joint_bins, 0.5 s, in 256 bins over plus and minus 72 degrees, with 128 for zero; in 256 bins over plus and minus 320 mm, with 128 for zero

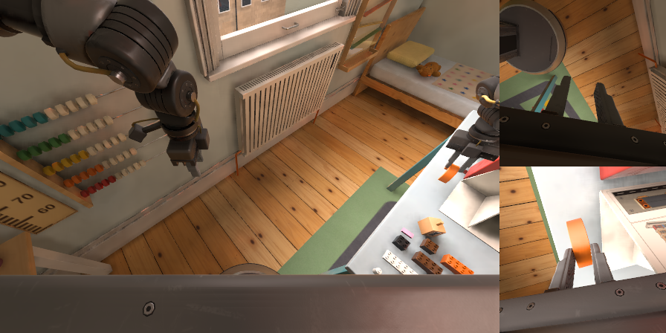R joints 95 48 -138 36 -73 26 -53, 492 -707 94, -16 -16 -97, -70 -67 23, 24. L joints 118 20 -107 129 -68 17 109, 400 133 232, 0 0 -100, 100 0 0, 36. Torso joints 677. Base. Head 0 55. Camera 123 -1 622, 57 0 -82, 0 -100 0

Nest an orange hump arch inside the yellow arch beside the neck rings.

159 146 141 195 113 98 138 0 128 128 128 128 128 128 128 82 128 128 128 128 128 128
